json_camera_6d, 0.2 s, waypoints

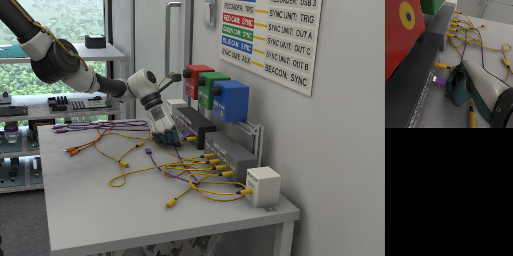R -44 51 1410, 38 78 50, 21 46 -87, 0, tips 15 38 107, 19 53 108, 7 45 63, -10 43 56, -22 42 51. Base. Camera 494, 3 -95 -31
{"arm": {"position": [-0.044, 0.051, 1.410], "rotation": [0.901, -0.433, -0.014, 0.206, 0.455, -0.866], "gripper": 0.000, "thumb": [0.015, 0.038, 0.107], "index": [0.019, 0.053, 0.108], "middle": [0.007, 0.045, 0.063], "ring": [-0.010, 0.043, 0.056], "little": [-0.022, 0.042, 0.051]}, "base": [0.000, 0.000, 0.000]}

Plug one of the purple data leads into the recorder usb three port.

{"arm": {"position": [-0.043, 0.045, 1.410], "rotation": [0.900, -0.435, -0.009, 0.212, 0.457, -0.864], "gripper": 0.000, "thumb": [0.019, 0.053, 0.098], "index": [0.021, 0.039, 0.099], "middle": [0.007, 0.045, 0.063], "ring": [-0.010, 0.043, 0.055], "little": [-0.021, 0.042, 0.052]}, "base": [0.000, 0.000, 0.000]}
